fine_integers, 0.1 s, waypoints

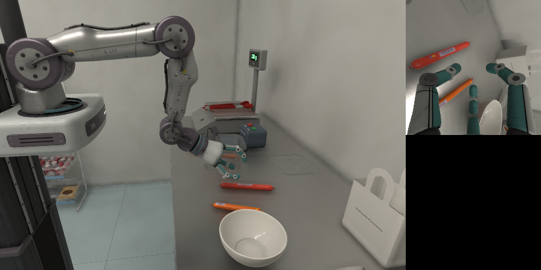R 523 8 114, 82 1 -57, 29 -87 40, 46, tips 0 -29 124, 26 15 123, -26 15 123. Camera 331 -597 471, 13 92 -37, 99 -14 0
52259,831,11416,25099,6693,13224,4581,0,-2921,12352,2594,1498,12318,-2568,1483,12306

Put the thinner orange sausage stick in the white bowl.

51682,-3129,8416,25050,6433,13149,4582,0,-2930,12350,2612,1477,12313,-2566,1508,12300
